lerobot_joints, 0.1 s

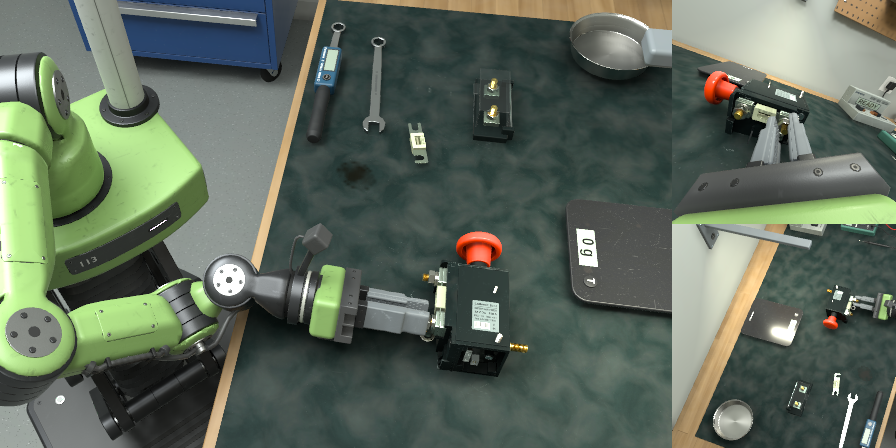R joints 28 93 53 121 -45 -43 35, 485 260 958, 71 70 -8, 64 -59 50, 17. Torso joints 227. Camera 739 -54 1672, -47 36 -80, 60 80 0
{"j1.pos": 27.7, "j2.pos": 93.2, "j3.pos": 53.2, "j4.pos": 121.3, "j5.pos": -44.7, "j6.pos": -42.8, "j7.pos": 35.3, "grip.pos": 18, "t1.pos": 227.1}

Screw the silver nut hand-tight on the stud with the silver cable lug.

{"j1.pos": 28.2, "j2.pos": 94.3, "j3.pos": 54.1, "j4.pos": 121.0, "j5.pos": -44.4, "j6.pos": -42.5, "j7.pos": 44.1, "grip.pos": 13, "t1.pos": 227.1}
